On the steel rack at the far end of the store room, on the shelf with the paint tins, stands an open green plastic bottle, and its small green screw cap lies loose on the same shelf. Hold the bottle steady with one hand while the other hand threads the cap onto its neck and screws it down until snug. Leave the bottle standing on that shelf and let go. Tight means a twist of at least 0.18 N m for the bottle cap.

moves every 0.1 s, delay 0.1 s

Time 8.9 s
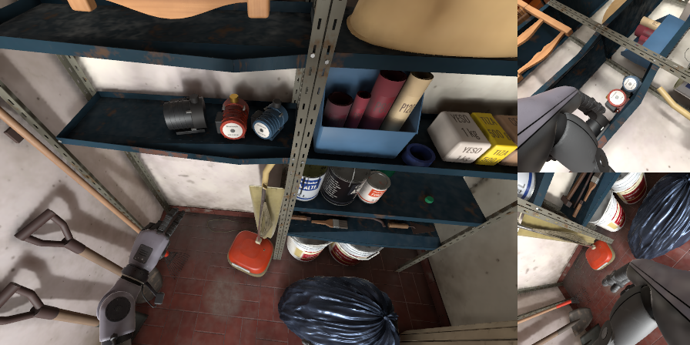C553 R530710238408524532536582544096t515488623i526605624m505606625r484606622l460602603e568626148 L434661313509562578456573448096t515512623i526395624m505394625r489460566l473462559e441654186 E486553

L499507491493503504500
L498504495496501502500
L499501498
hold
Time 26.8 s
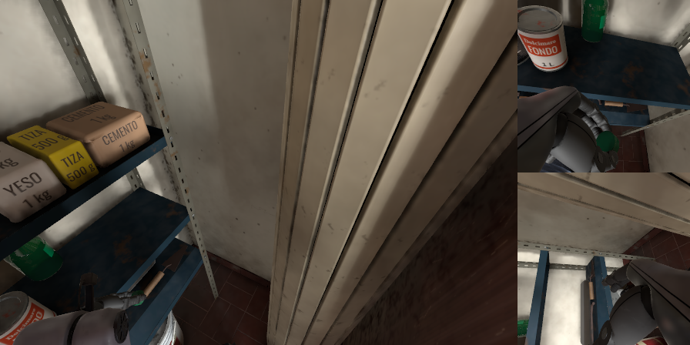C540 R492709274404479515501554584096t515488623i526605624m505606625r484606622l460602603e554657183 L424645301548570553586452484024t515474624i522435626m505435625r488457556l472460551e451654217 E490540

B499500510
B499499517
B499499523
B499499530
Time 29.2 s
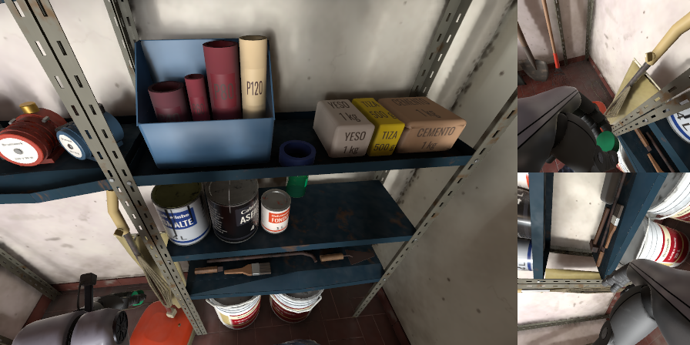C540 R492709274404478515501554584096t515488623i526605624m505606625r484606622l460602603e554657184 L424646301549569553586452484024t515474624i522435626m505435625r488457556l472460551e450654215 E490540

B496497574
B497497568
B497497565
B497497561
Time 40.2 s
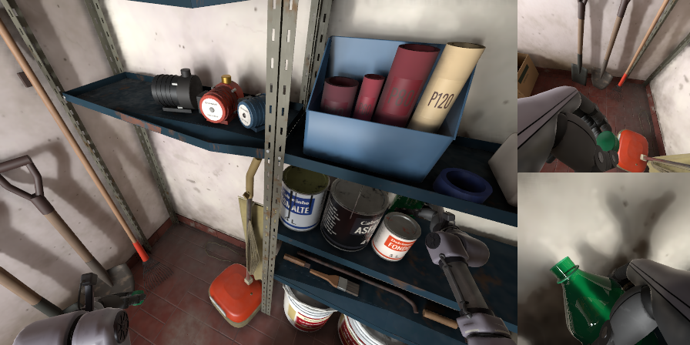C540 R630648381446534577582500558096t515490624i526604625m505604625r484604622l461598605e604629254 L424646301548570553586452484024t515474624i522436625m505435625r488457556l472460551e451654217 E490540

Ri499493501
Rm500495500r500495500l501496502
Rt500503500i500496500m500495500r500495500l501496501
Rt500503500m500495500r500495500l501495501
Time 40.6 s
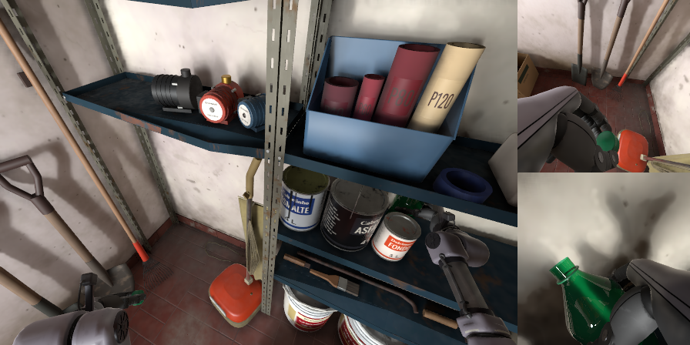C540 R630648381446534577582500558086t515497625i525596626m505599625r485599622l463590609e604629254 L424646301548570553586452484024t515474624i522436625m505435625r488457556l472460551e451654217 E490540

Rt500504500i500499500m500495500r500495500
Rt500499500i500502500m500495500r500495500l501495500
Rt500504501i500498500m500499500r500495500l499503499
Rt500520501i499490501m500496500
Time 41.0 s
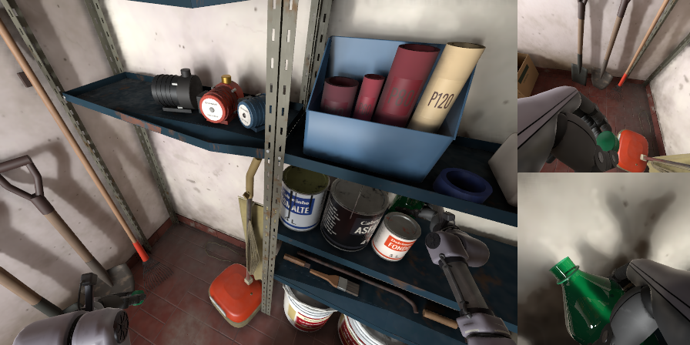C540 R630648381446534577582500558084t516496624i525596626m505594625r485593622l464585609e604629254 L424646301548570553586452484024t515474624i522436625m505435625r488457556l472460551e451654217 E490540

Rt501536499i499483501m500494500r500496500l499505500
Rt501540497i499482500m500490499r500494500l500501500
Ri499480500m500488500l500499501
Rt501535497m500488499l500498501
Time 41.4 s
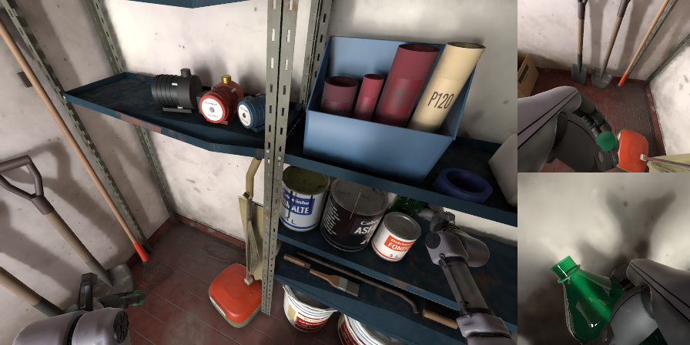C540 R630648381446534577582500558077t516502625i525593626m505595625r485593621l463590609e604629254 L424646301548570553586452484024t515474624i522436625m505435625r488457556l472460551e451654217 E490540

Rr501492501
Rl500498501
hold
R500500500
R501498499500501500500 L499496505
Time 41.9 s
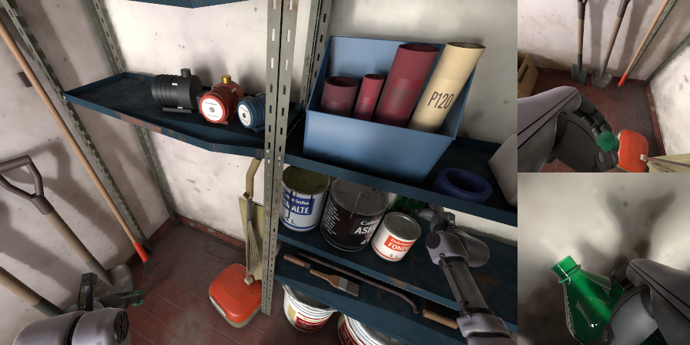C540 R630648381446534577582500558077t515501625i525592626m505594625r485593622l463588609e604629254 L424646301548570553586452484024t515474624i522436625m505435625r488457556l472460551e451654217 E490540

R502496497 L499491512499499501500
R504493494500504500500 L498482524496497502500
R507491489500507500500t501536497i499481500r500494500 L498472536494496503500
R509492483500509500500 L499461546492497507500
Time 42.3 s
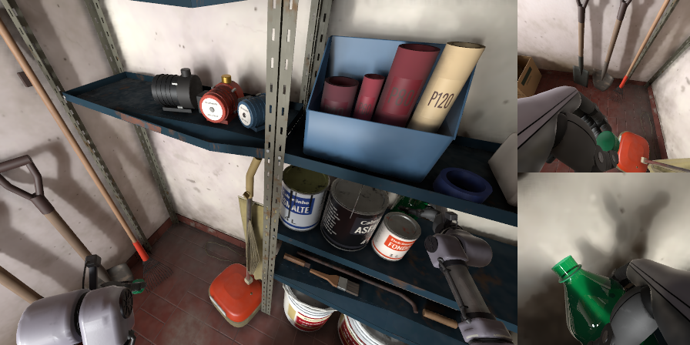C540 R632645378451535580585500553077t515501625i525592626m505594625r485593622l463588610e606631250 L423638311545573551588453490024t515474624i522436625m505435625r488457556l472460551e452647231 E490540

R511496479501511500500 L501455548489500512500
R514498474501513500500 L505450547485502517500
R514498471501515501500 L507449545481503520500
R515498465500518501500 L510456539480503518500
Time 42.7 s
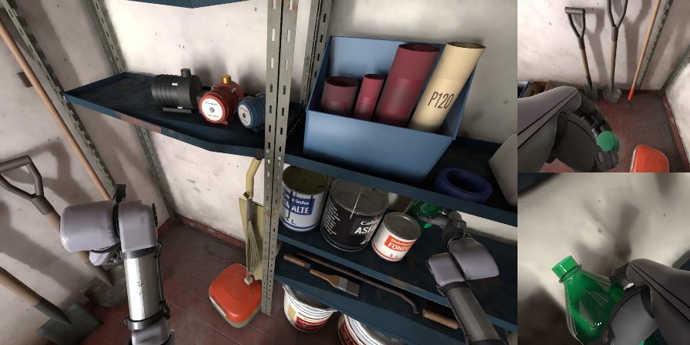C540 R638644368467535588593500535077t515501625i525592625m505594625r485593622l463588610e611635238 L423619330528591532596472496024t515474624i522436625m505435625r488457556l472460551e457622256 E490540

R515499455499522500500 L511462535481501515500
R502500446500523499500 L512474529484497512500
R484501441500522499500t503536497i499481500r500493500 L513483525487494509500
R469502440500517500500 L517489521492490508500
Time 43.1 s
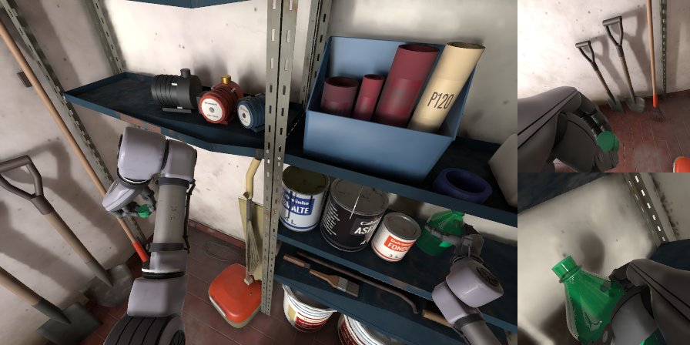C540 R639643346497536593600499503077t515501625i525592625m505594625r485593622l463588610e618636220 L428607342510599508599490504024t515474624i522436625m505435625r488457556l472460551e459594268 E490540

R459503446500511500500 L521494518497487509500
R453501456500502500500 L517504511500490507500
R446499466499494501500 L508512504501496504500
R441498477499488501500 L502514501
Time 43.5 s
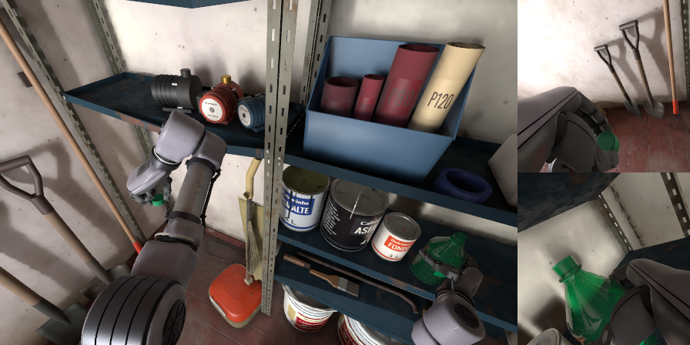C540 R620643326503536593600499498077t515501625i525592625m505594625r485593621l463588610e613642205 L434607347499600506598500518024t515474624i522436625m505435625r488457556l472460551e463580270 E490540

R437497487500483500500 L500510500
R435496497500479500500 L499504501
R435495504500477500500 L500502500
R435495508500476500500
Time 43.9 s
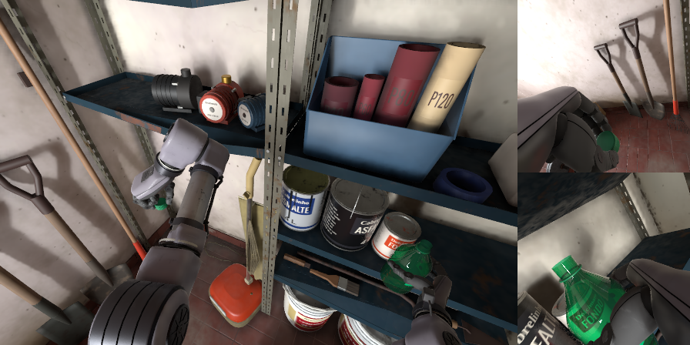C540 R592641323477536591597499525077t515501625i525592625m505594625r485593621l463588610e595653199 L434610347499600506598500517024t515474624i522436625m505435625r488457556l472460551e463582269 E490540

R436496511499476500500
R435497513500474501500
R435497514500474501500
R436498514500474500500
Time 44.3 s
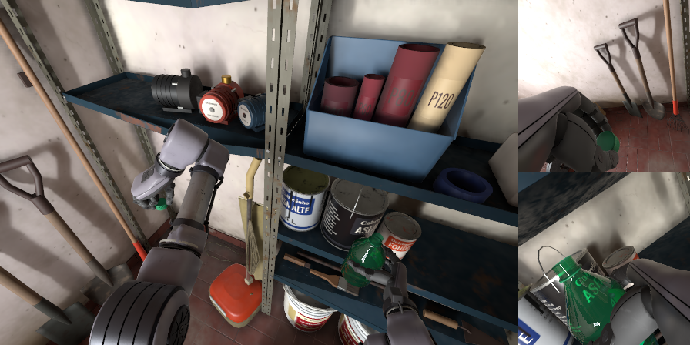C540 R564640328448536577583500556077t515501625i525592625m505594625r485593621l463588610e572659203 L434610347499600506598500517024t515474624i522436625m505435625r488457556l472460551e463583269 E490540

R434499515500473500500
R434500515501473500500
R435501515501474500500
R433501515500473500500
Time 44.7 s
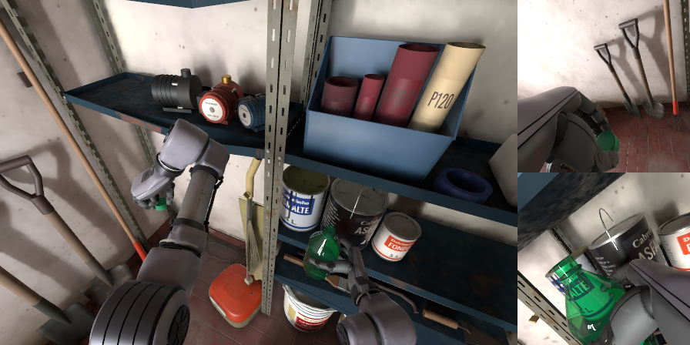C540 R536641333424536554557499582077t515501625i525592625m505594625r485593621l463588610e555660212 L434610347499600506598500517024t515474624i522436625m505435625r488457556l472460551e463583269 E490540

R432501515500473500500
R432501516500474500500
R432501516500474500500
R432500516500474500500
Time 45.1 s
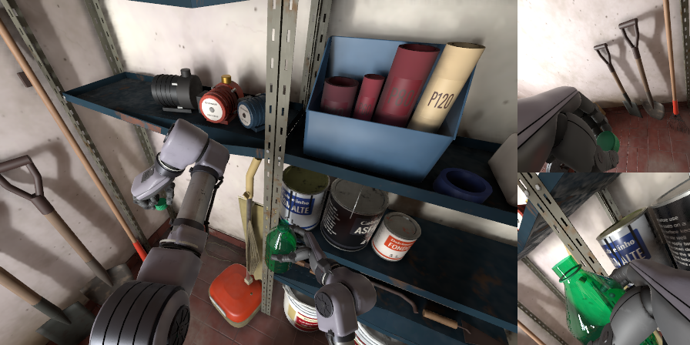C540 R507642338409536522523500597077t515501625i525592625m505594625r485593621l463588610e544656227 L434610347499600506598500517024t515474624i522436625m505435625r488457556l472460551e463583269 E490540

R433500516501475501500
R432500516501476501500
R432500515500477500500
R431499514500479500500
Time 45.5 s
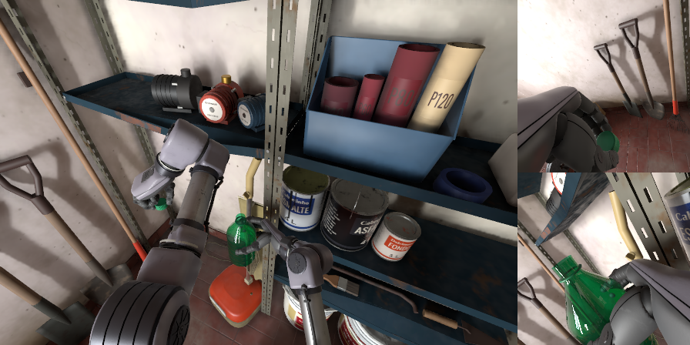C540 R478643343407536489489500599077t515501625i525592625m505594625r485593621l463588610e534646245 L434610347499600506598500517024t515474624i522436625m505435625r488457556l472460551e463583269 E490540

R432498513501481500500
R434497510501483500500
R436496508501485500500
R442496505501489500500
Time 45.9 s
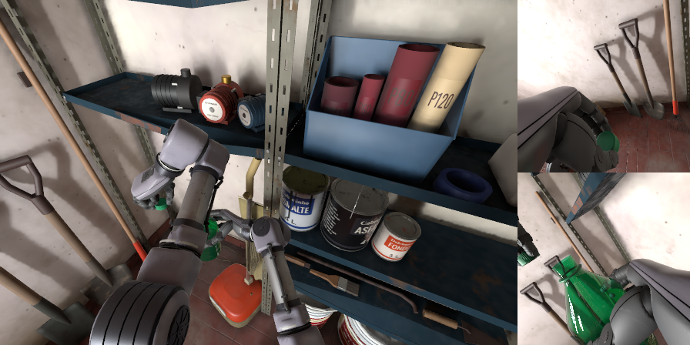C540 R451643347413536466464500593077t515501625i525592625m505594625r485593621l463588610e524628262 L434610347499600506598500517024t515474624i522436625m505435625r488457556l472460551e463583269 E490540

R449495501501492500500
R461495499
R475495499500498500500 L500500500
R488498499
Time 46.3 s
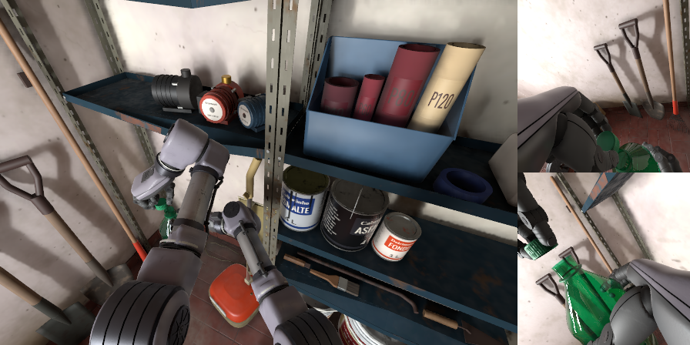C540 R435641347416535459456500590077t515501625i525592625m505594625r485593621l463588610e519610271 L434610347499600506598500517024t515474624i522436625m505435625r488457556l472460551e463583269 E490540

hold
R498499499
hold
R499500500
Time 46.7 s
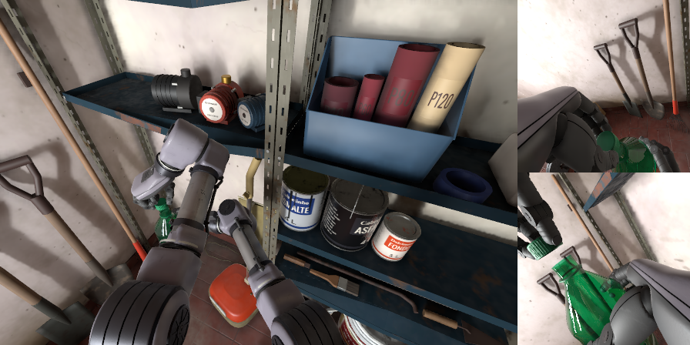C540 R433641346416535459456500590077t515501625i525592625m505594625r485593621l463588610e518609271 L434610347499600506598500517024t515474624i522436625m505435625r488457556l472460551e463583269 E490540

L499501501500499497500
L498504502500499492500
L496506501501500488500
L495508500501500487500t501478494
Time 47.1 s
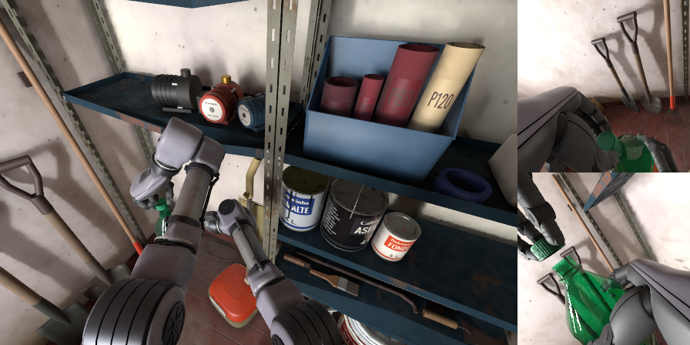C540 R433641346416535459456499590077t515501625i525592625m505594625r485593621l463588610e518609272 L433611347509599507598490518024t515474624i522436625m505435625r488457556l472460551e460582270 E490540

L496508499501500490500
L497505500501500494500
L500504500500500497500
hold
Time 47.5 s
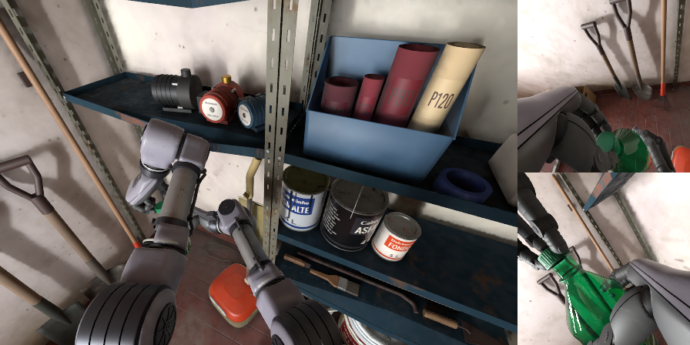C540 R433641346416535459456500590077t515501625i525592625m505594625r485593621l463588610e518609272 L433614347519598508596480518024t514474625i522436625m505435625r488457556l472460551e458584270 E490540

L501500500t504478493i499513496
L502500500
L503500500
L503500501
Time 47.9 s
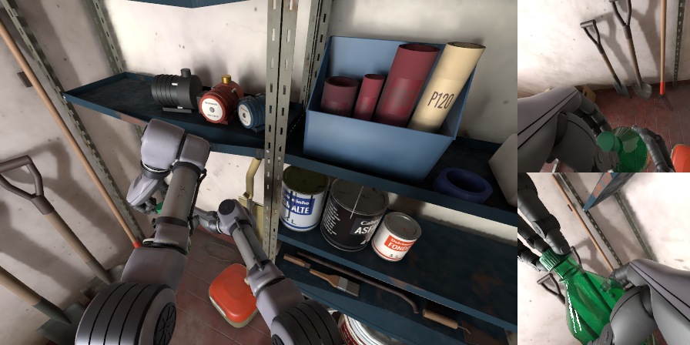C540 R433641346416535459456500590077t515501625i525592625m505594625r485593621l463588610e518609272 L433614347519598508596480518024t515474624i522436625m505435625r488457556l472460551e458584270 E490540

L503500501500500502500
L503500500500500506500
L503502500499501509500
L503503500499501511500
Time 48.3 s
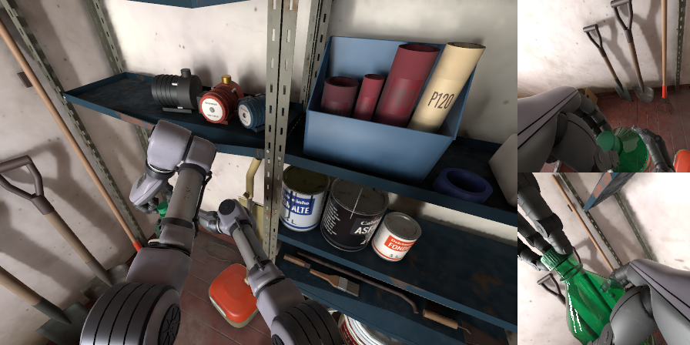C540 R433641346416535459456499590077t515501625i525592625m505594625r485593621l463587610e518609272 L434614347512599507598487518024t515474624i522435625m505435625r488457556l472460551e460584270 E490540

L502502500499500510500
L502503500499500509500
L501503501500500506500
L500505500
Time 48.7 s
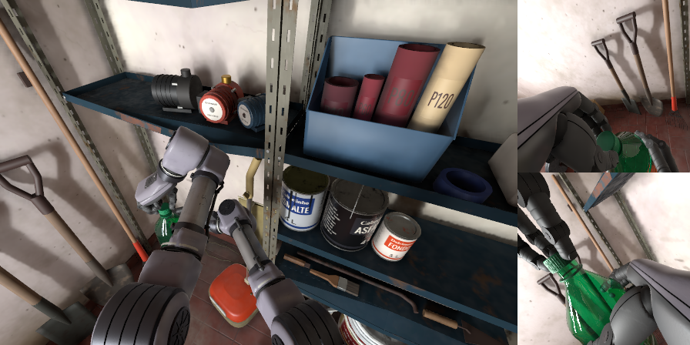C540 R433641346416535459456499590077t515501625i525592625m505594625r485593621l463587610e518609272 L434616347499600506598500518024t515474624i522435625m505435625r488457556l472460551e463584269 E490540

L499504500
L499503500
L500502500
hold
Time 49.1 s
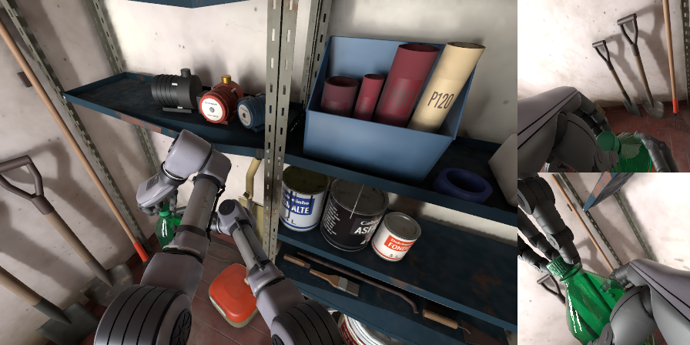C540 R433641346416535459456500590077t515502625i525592625m505594625r485593621l463587610e518609272 L434617347499600506598500518024t515474624i522436625m505435625r488457556l472460551e463586269 E490540

hold
L500501500500504499500t503475492i499515495m500509497
L501501500500510499500t503472490i499517494m500511496
L501502500499521499500
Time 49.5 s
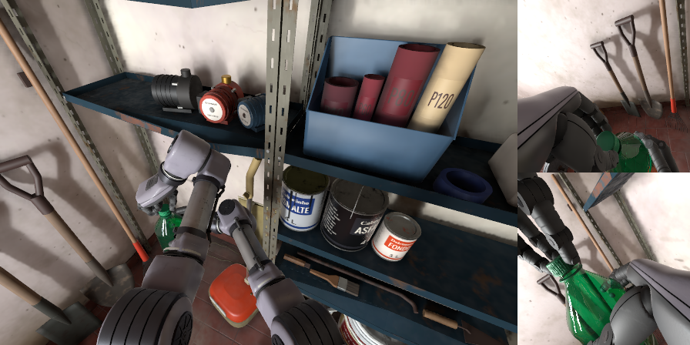C540 R433641346416535459456500590077t515501625i525592625m505594625r485593621l463587610e518609272 L434616347499600506599500511023t515474624i522436625m505435625r488457556l472460551e463590268 E490540

L501502500499533499500
L500503500499542499500t503472490
L500502500499548499500
L500502500499550499500
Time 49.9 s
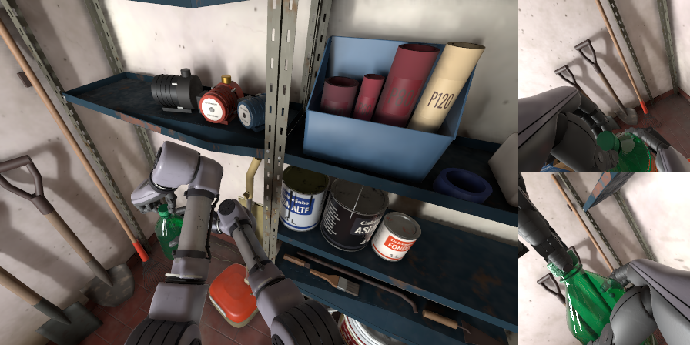C540 R433641346416535459456500590077t515501625i525592625m505594625r485593621l463587610e518609272 L434617347504600504590498456023t515473624i522436625m505435625r488457556l472460551e464606263 E490540

Rt504535497i499481500 L500502500500551499500
L500502500500550499500
L501502500499550499500
L500502500499550499500
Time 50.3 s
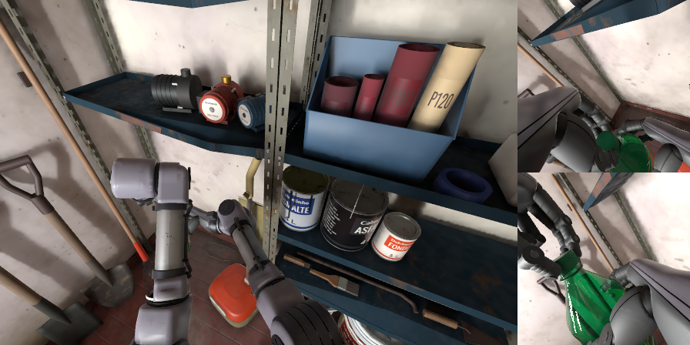C540 R433641346416535459456500590077t516501625i525592625m505594625r485593621l463587610e518609272 L435617347505600499537497407023t515473624i522436625m505435625r488457556l472460551e458613261 E490540

L500501500499550498500
L500501499499550498500
L500502499499551498500
L500502499499550499500
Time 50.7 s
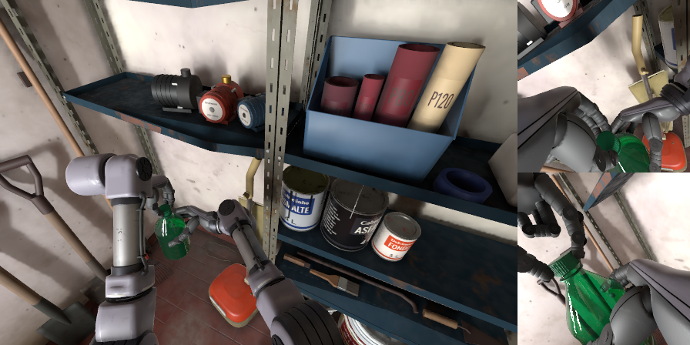C540 R433641346416535459456499590077t516501625i525592625m505594625r485593621l463587610e518609272 L435617347504600494465496407023t515473624i522436625m505435625r488457556l472460551e444609263 E490540

L500502499499549498500
L500501499499544498500
L499501500499536499500
L500502500500524499500
